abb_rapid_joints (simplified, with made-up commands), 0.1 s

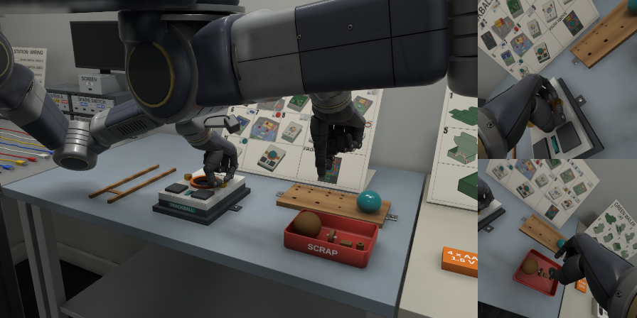R joints 97 100 -88 133 74 -56 45, 370 -294 153, 0 0 -100, 100 0 0, 12, tips 15 28 124, 15 66 126, 6 44 74, -10 40 66, -21 39 59. L joints 5 47 -72 104 12 -101 68, 425 -49 48, 0 0 -100, -100 8 0, 4, tips 19 -32 106, 18 -61 108, 6 -43 66, -10 -41 58, -21 -40 53. Torso joints 519. Base. Camera -270 -466 382, 83 45 -32, 48 -88 0
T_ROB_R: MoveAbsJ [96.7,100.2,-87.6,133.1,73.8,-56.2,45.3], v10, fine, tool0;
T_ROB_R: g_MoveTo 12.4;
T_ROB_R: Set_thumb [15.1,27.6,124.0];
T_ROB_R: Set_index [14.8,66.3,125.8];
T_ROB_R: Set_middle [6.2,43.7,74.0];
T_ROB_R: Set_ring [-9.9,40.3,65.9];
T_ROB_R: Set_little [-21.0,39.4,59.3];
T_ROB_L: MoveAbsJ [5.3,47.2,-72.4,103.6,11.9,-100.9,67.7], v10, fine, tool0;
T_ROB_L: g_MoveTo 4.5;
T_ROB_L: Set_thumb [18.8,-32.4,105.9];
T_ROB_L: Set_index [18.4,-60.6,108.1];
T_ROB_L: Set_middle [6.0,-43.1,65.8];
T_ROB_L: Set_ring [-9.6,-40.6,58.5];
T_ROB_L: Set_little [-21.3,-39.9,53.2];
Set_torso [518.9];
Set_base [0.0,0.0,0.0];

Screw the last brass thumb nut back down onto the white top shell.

T_ROB_R: MoveAbsJ [96.6,100.3,-87.6,133.1,73.9,-56.2,45.3], v10, fine, tool0;
T_ROB_R: g_MoveTo 12.2;
T_ROB_R: Set_thumb [15.2,27.1,124.0];
T_ROB_R: Set_index [14.6,66.0,125.7];
T_ROB_R: Set_middle [5.8,43.4,73.5];
T_ROB_R: Set_ring [-9.9,40.2,65.7];
T_ROB_R: Set_little [-20.7,39.4,59.3];
T_ROB_L: MoveAbsJ [7.5,46.9,-73.3,104.4,13.4,-97.8,63.5], v100, fine, tool0;
T_ROB_L: g_MoveTo 0.0;
T_ROB_L: Set_thumb [17.9,-37.1,104.5];
T_ROB_L: Set_index [19.5,-53.7,104.7];
T_ROB_L: Set_middle [6.0,-43.1,64.8];
T_ROB_L: Set_ring [-9.6,-41.2,57.4];
T_ROB_L: Set_little [-21.2,-40.7,51.8];
Set_base [-0.2,0.0,0.0];
